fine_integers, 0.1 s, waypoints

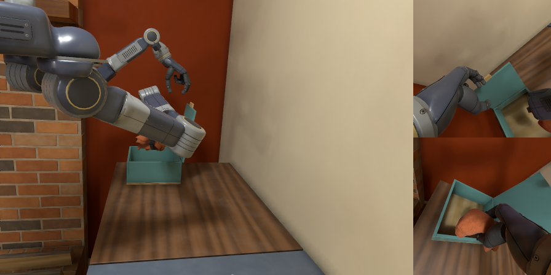R 490 147 946, -1 0 -100, 75 67 -1, 10, tips 16 34 123, 23 57 125, 6 61 124, -10 43 56, -22 41 51. L 619 185 1163, 0 0 -100, -82 57 0, 40, tips 15 -19 124, 23 -74 125, 6 -74 125, -10 -40 67, -21 -39 60. Base. Camera -106 -829 1270, 65 72 -24, 75 -65 8
49016,14743,94600,-12814,-28607,69,1049,1603,3387,12329,2327,5730,12505,602,6143,12396,-1041,4270,5630,-2173,4149,5106,61880,18459,116272,-14525,27832,21,3991,1493,-1944,12405,2339,-7442,12546,637,-7428,12505,-968,-3970,6662,-2113,-3885,5968,0,0,0

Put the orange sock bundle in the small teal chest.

51594,18823,94010,-13784,-28217,41,0,1607,4169,12117,2242,5208,12334,557,5992,12337,-1062,4288,5593,-2124,4125,5128,61878,18456,116235,-14525,27832,24,3994,1503,-1925,12407,2336,-7448,12544,634,-7434,12501,-970,-3974,6659,-2138,-3933,5922,1,-26,-1
